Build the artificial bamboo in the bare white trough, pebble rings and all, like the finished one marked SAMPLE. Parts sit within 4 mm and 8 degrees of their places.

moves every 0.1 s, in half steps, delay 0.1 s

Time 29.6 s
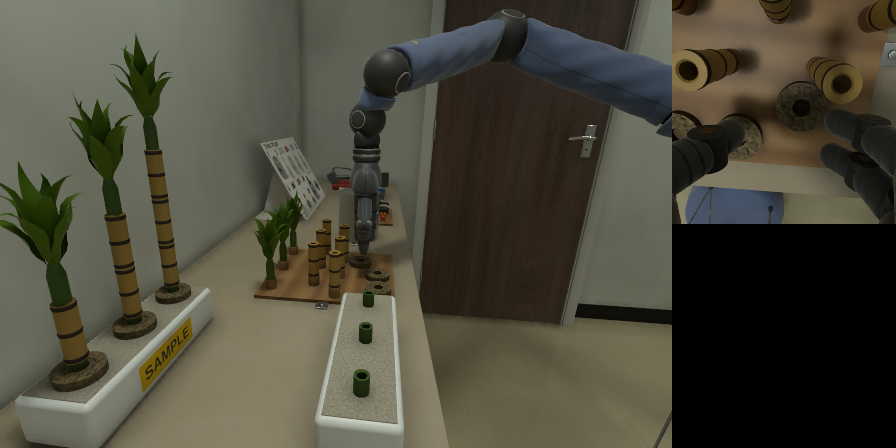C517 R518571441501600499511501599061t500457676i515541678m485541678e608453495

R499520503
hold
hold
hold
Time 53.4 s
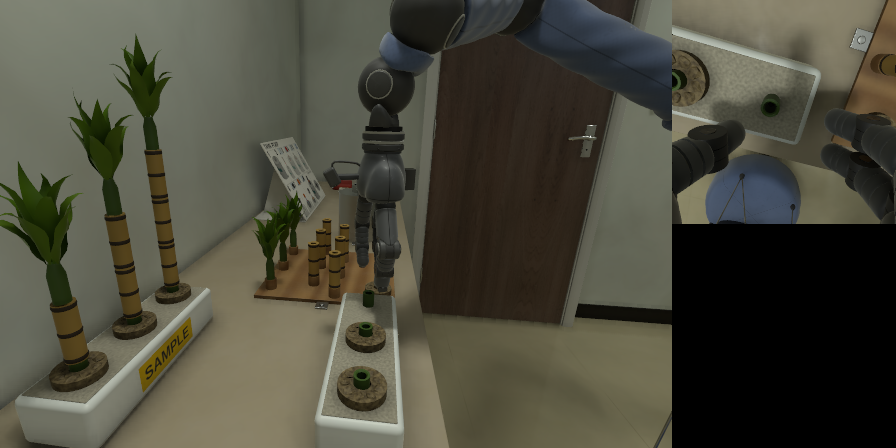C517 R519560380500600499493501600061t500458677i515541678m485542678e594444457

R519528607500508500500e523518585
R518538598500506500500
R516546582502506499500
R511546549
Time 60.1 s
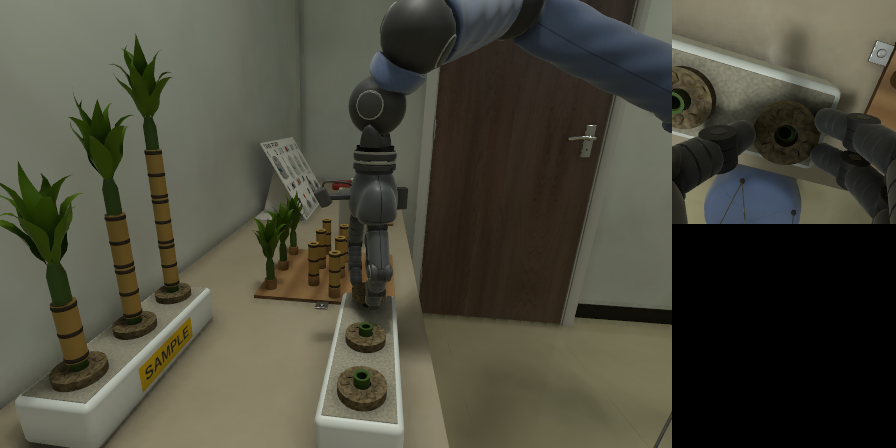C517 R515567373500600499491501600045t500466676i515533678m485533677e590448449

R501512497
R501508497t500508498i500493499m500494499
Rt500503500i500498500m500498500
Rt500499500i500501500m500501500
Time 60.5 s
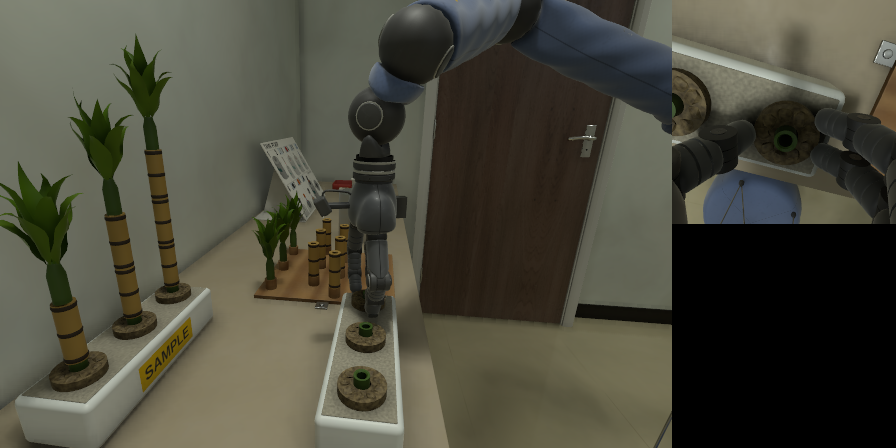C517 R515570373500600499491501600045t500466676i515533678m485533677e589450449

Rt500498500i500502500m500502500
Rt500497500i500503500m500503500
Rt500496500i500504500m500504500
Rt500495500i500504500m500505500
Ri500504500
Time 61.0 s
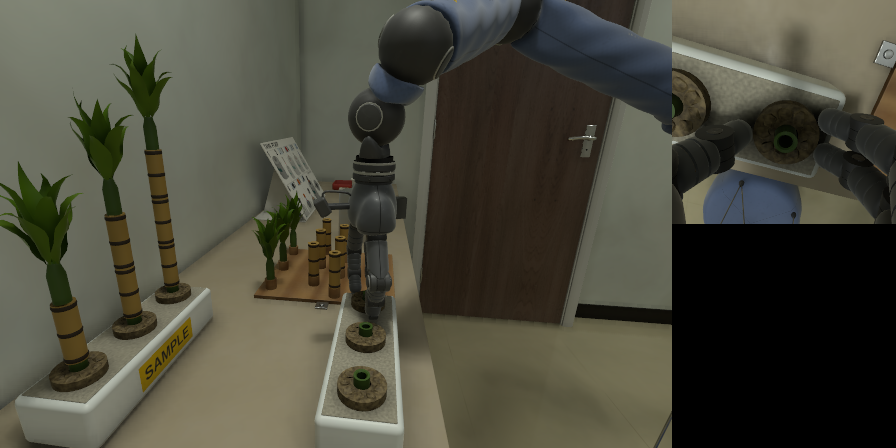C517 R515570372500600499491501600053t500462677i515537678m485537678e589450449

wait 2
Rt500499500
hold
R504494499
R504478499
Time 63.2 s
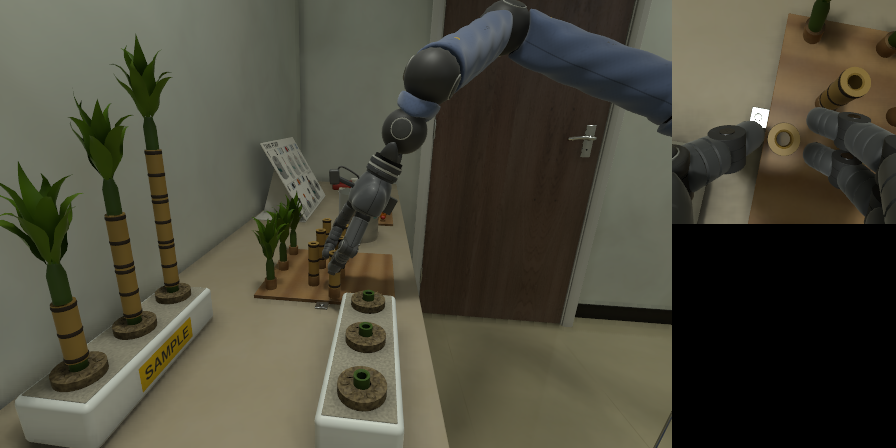C517 R502569405456590500501500600032t500472676i515527678m485527678e602450483

R503496497t500503500i500497500m500497500
R505496496i500498499m500498499
Ri500497500m500497500
Rt500505500i500495500m500495500
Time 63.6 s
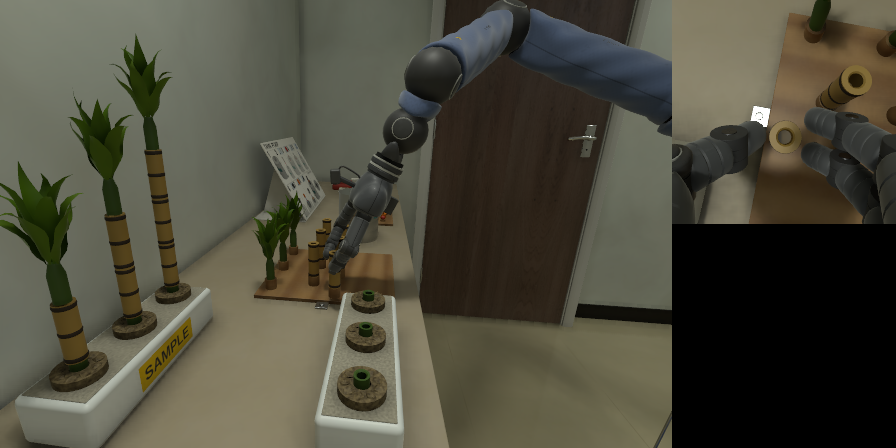C517 R503568404456590500501500600027t500475676i515525678m485525678e603450483

hold
R501498497t500505500i500495500m500495500
Rt500505500i500495500m500495500
Rt500505500i500495500m500495500
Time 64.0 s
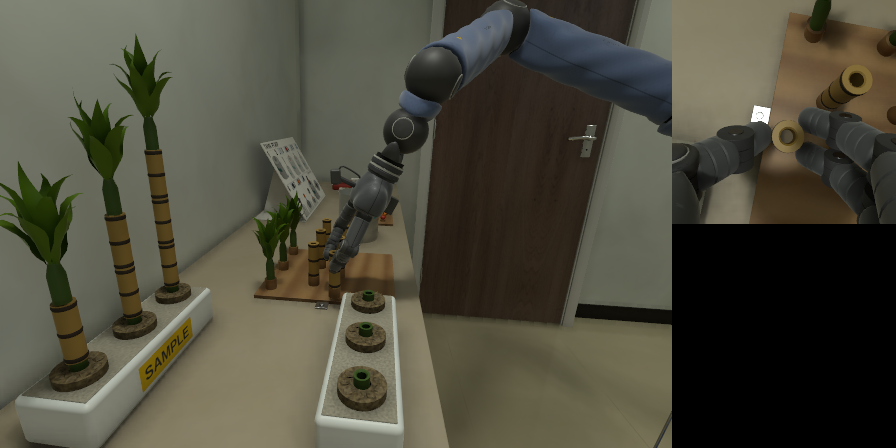C517 R502569404456590500501500600016t500480676i515519678m485519678e602450483

Rt500505500i500495500m500495500
Rt500501499i500499499m500499499
Rt500505497i500497498m500497498
Rt500509496i500494497m500494497
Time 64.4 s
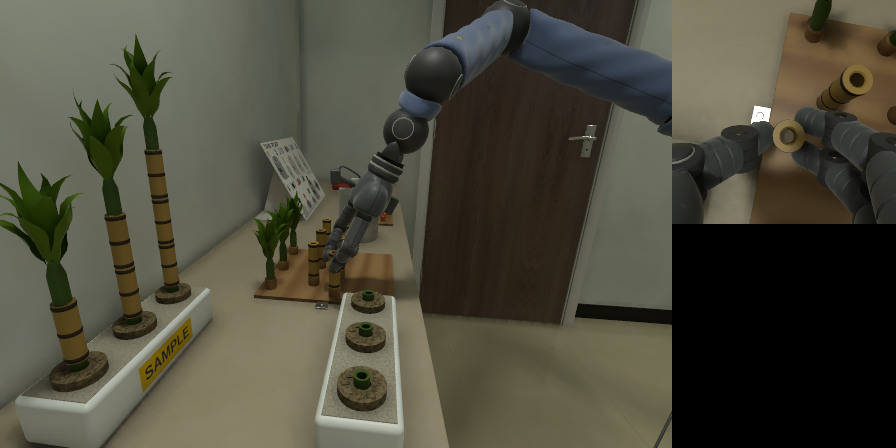C517 R503569404456590500501500600014t500481677i515518678m485518678e602450483

Rt500510496i500493497
R501494497i500493498m500493498
R501478497
R501460497t500508497
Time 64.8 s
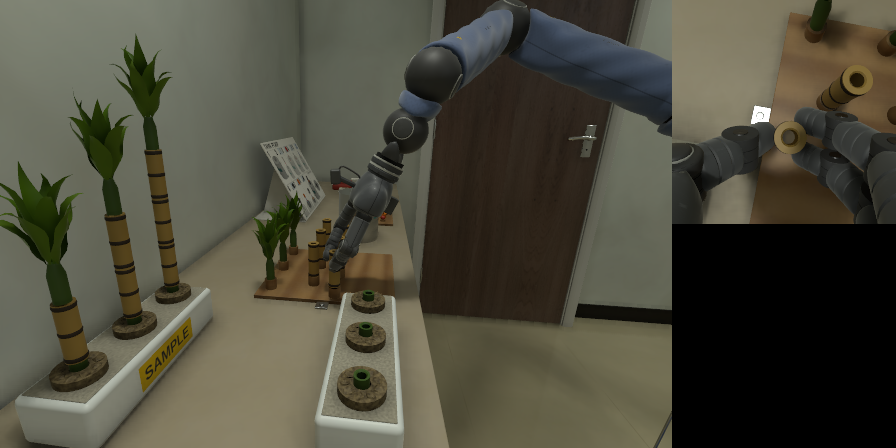C517 R502567404457590500501500600012t500483676i515517678m485517678e603449483

R502440495500498500500
R504428488e517466495
R507426465500496500500e511462478
R509436441500494500500e499468464
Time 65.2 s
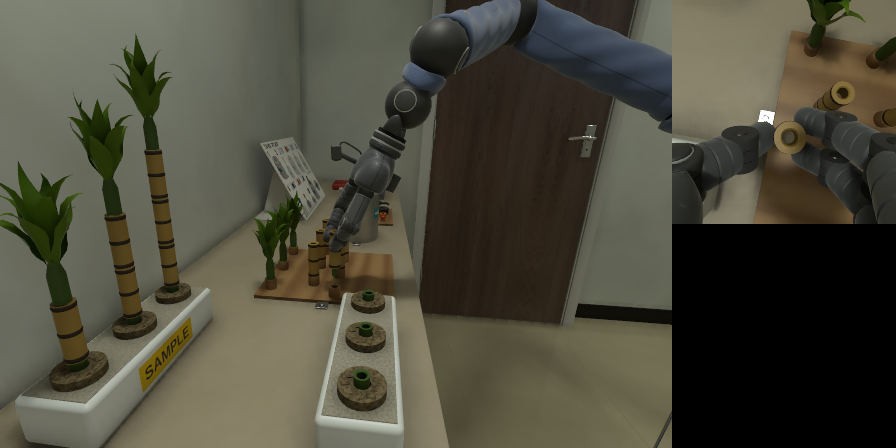C517 R503554401456590499499500600012t500483676i515517678m485517678e606442482

R512458418502494499500e486480449
R513474404501494497500e478486440
R516486395501492497500e474492435
R516490395499490498500e474494435
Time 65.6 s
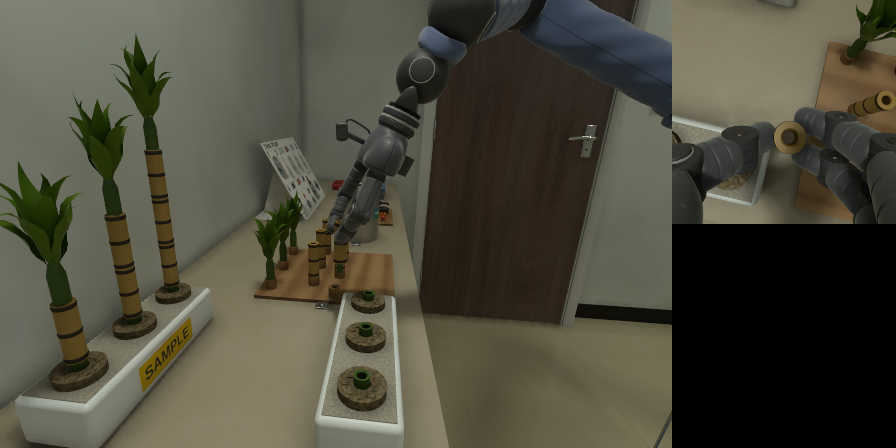C517 R505548383458591498494500600012t500483676i515517678m485517678e603437469

R521494395499490498500
R519490398499490498500
R521490397500490500500
R522488394500490500500
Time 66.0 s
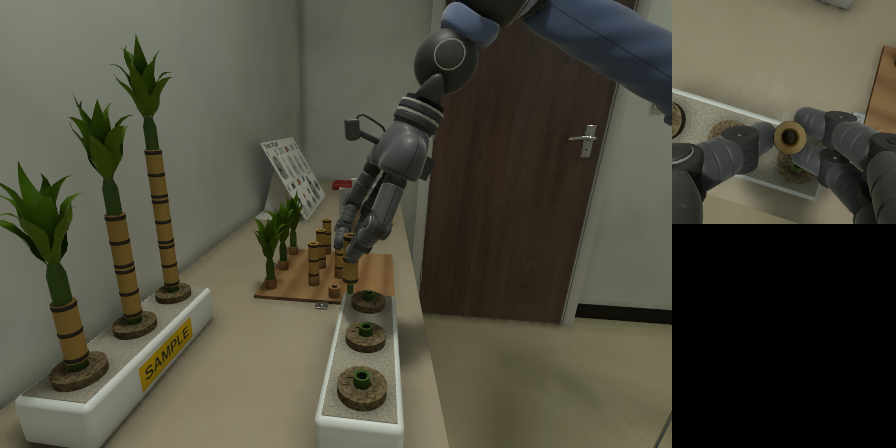C517 R509547364459591495488500599012t500483676i515517678m485517678e599436459

R525488395499492498500
R526490397499492498500
R524496404499492498500e486498428
R520500415e489500434
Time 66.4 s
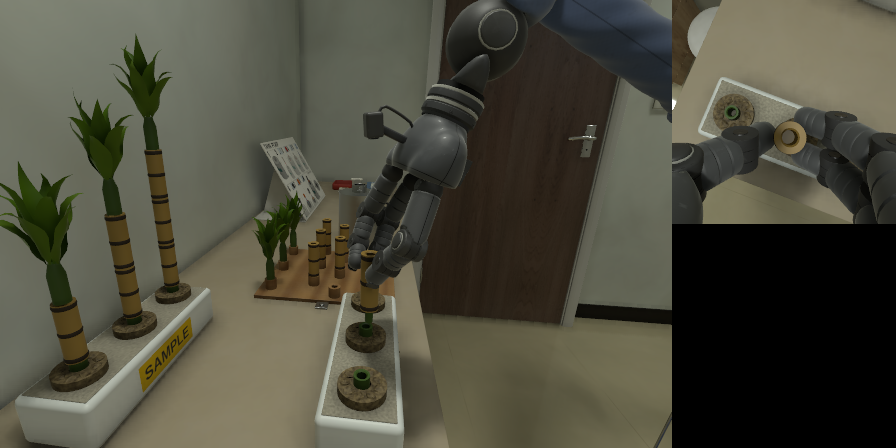C517 R514545342460591493482500598012t500483676i515517678m485517678e596435444

R516502433500496500500e490506448
R513504452
R505500474
R503498490
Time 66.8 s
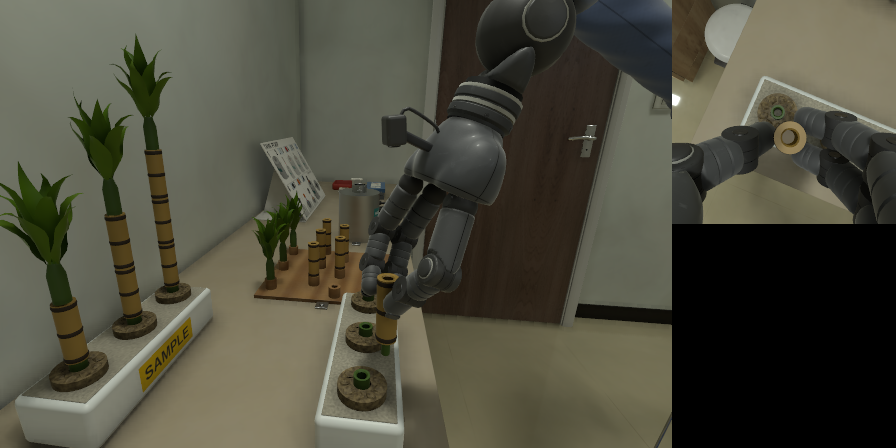C517 R517546330461592492479500598012t500483676i515517678m485517678e595435432

hold
hold
R494500496
R488502492501500502500
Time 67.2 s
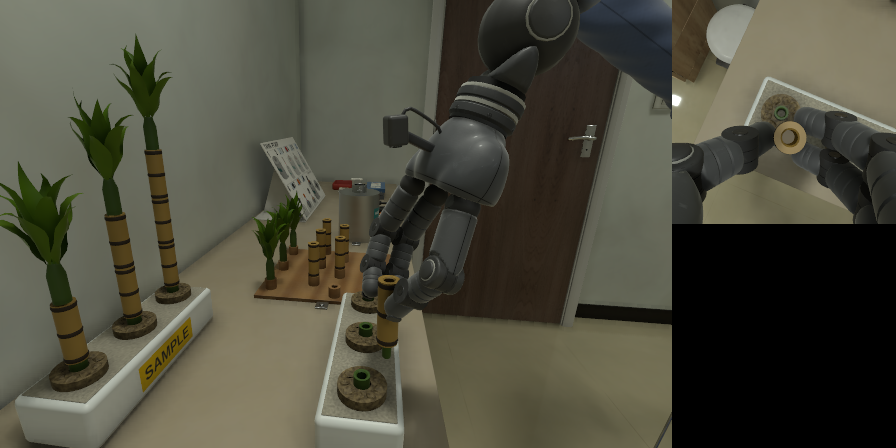C517 R517546329461592491479500598012t500483676i515517678m485517678e594435432

R482504488503500503500
R480504487
R480504487503500503500
R484506491
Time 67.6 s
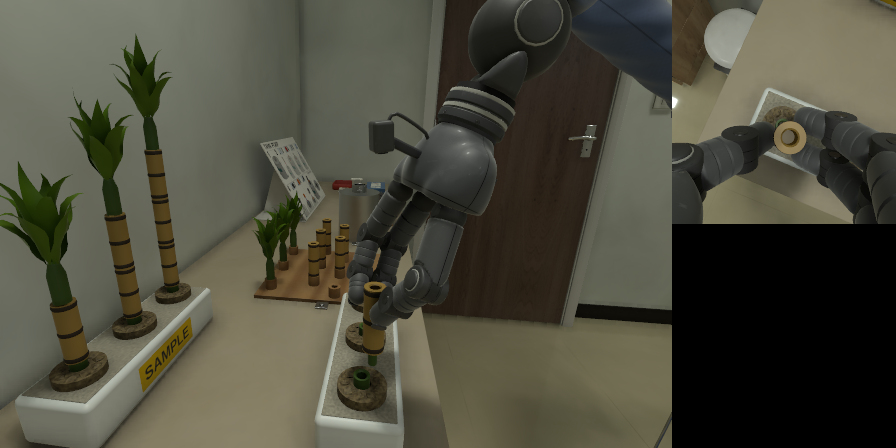C517 R512548327460591493479499598012t500483676i515517678m485517678e593436428

R493508494
R499510498
R502510499
R502512499
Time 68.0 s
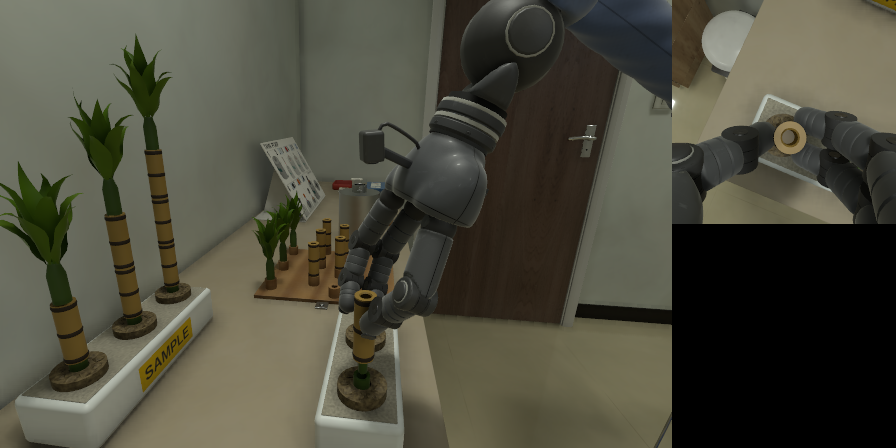C517 R511550327459591493479498598012t500483676i515517678m485517678e592438426

R501516497
R501520497
R501518497
R502514499
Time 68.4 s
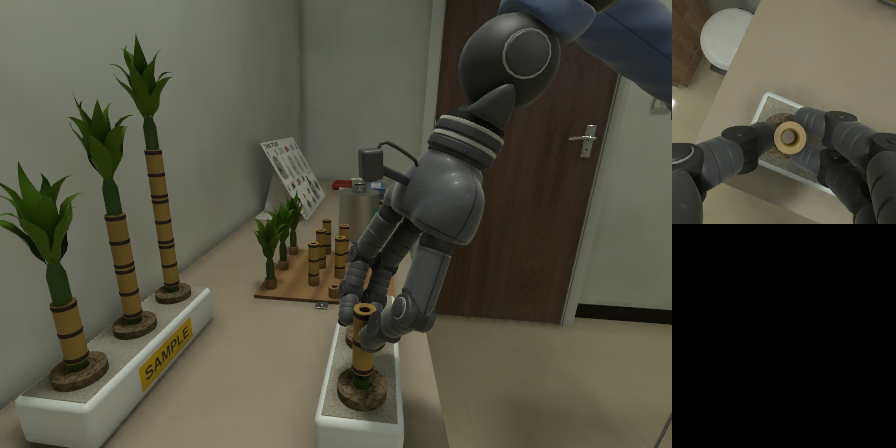C517 R511554327459591494479498598012t500483676i515517678m485517678e591440425

R504506499
hold
R501500497
hold
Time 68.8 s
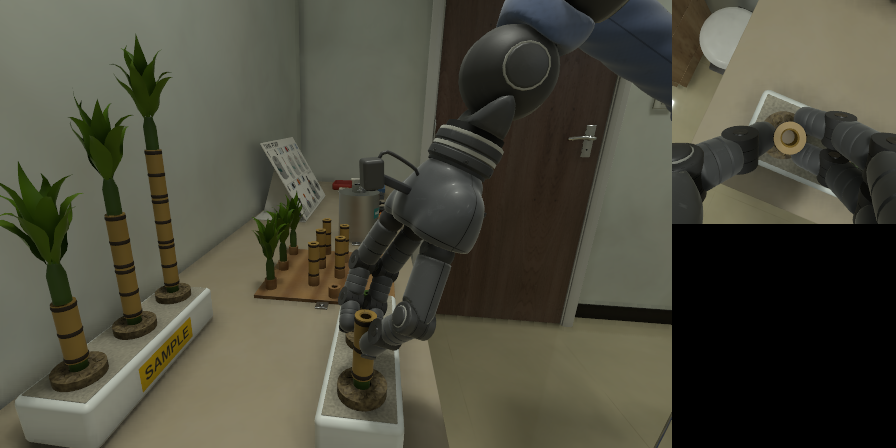C517 R511555327459591493479498598012t500483676i515517678m485517678e591441426

Rt500506498i500495498m500495498
Rt500502499i500498499m500498499
Rt500499500i500501500m500501500
R502498499t500498500i500502500m500502500
Rt500497500i500503500m500504500
Rt500496500i500504500m500505500
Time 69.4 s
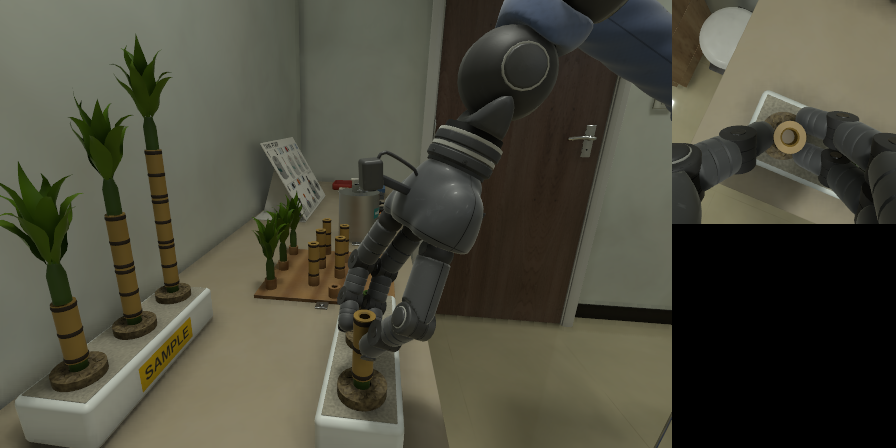C517 R511555327459591494479498598015t500481676i515519678m485519678e591441426

Rt500492500i500508500m500508500
Ri500506500m500506500
hold
hold
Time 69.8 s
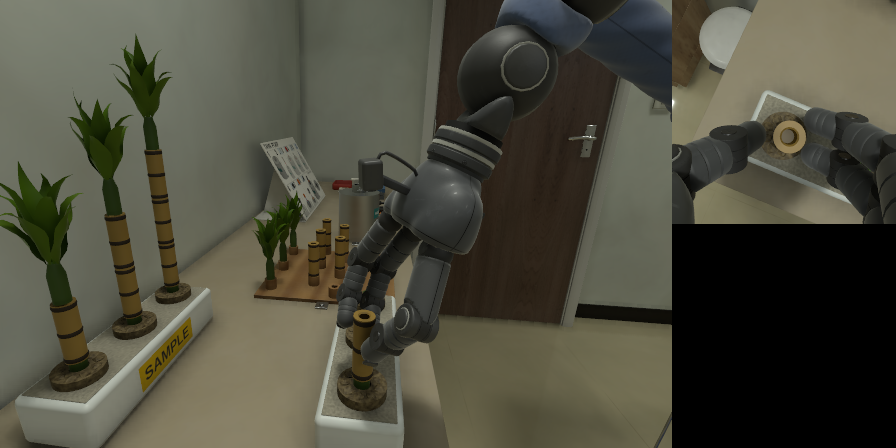C517 R511555327459591493479498598031t500473676i515526678m485526678e591441426

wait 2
R501494497
R501478497
R502458499
R502440510
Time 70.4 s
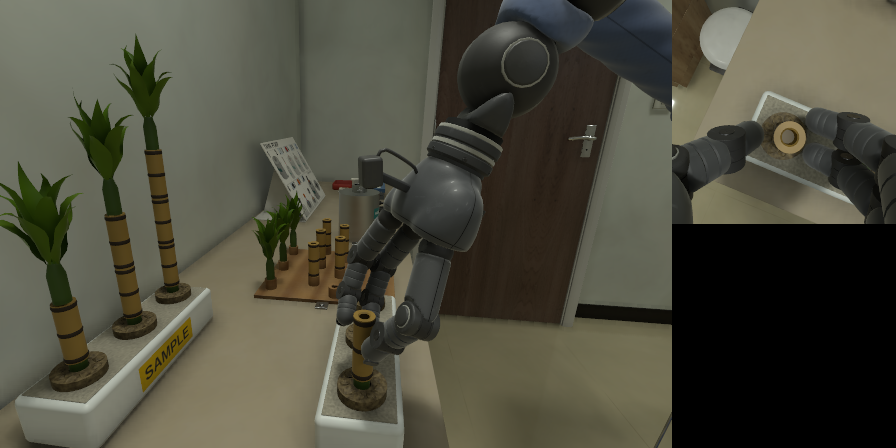C517 R511553327459591493479498598031t500473676i515526678m485527678e592439426

R500430526
R496440555
R491456581498502501500
R491480601e517490586
